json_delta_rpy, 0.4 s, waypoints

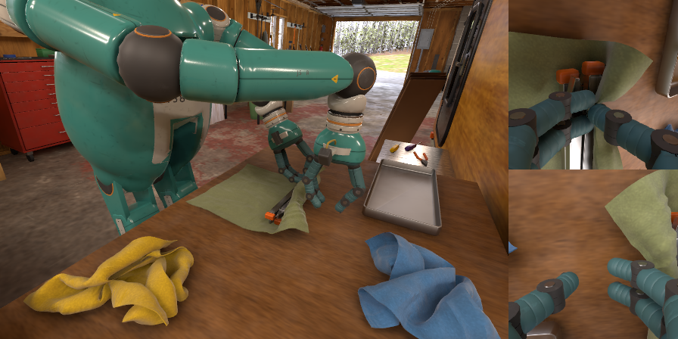R 542 -34 864, -1 -1 -100, -100 -1 1, 24, tips 0 -21 145, 12 20 147, -12 20 146. L 442 82 844, 56 0 -83, 83 2 56, 0, tips 0 4 141, 12 -7 144, -12 -6 144. Base. Camera 655 -511 1138, -47 78 -41, 85 53 3

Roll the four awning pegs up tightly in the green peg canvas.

{"right": {"position": {"x": -0.8, "y": 2.1, "z": -23.6}, "rotation": {"roll": 0.0, "pitch": 0.4, "yaw": 0.0}, "grip": 0.28, "thumb": {"thumb_x": 0.0, "thumb_y": -6.0, "thumb_z": 0.0}, "index": {"index_x": 0.0, "index_y": 6.0, "index_z": 0.0}, "middle": {"middle_x": 0.0, "middle_y": 5.5, "middle_z": 0.0}}, "left": {"position": {"x": 0.0, "y": 0.2, "z": 0.0}, "thumb": {"thumb_x": 0.0, "thumb_y": -11.7, "thumb_z": -6.2}, "index": {"index_x": 0.0, "index_y": 10.2, "index_z": -4.6}, "middle": {"middle_x": 0.0, "middle_y": 10.7, "middle_z": -5.0}}}
